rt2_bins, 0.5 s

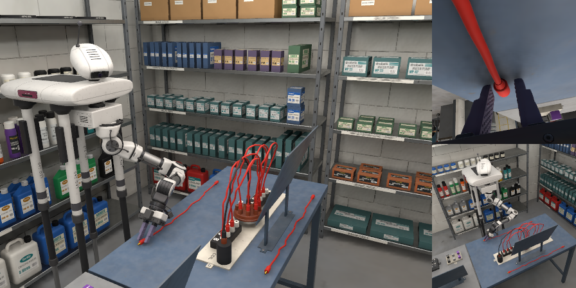R 625 -265 18, -3 -68 -73, 100 -5 0, 27. Base. Camera 1479 -1237 835, -45 84 -31, 88 47 -1

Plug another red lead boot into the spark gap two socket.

0 128 128 124 128 126 128 254 128 128 128
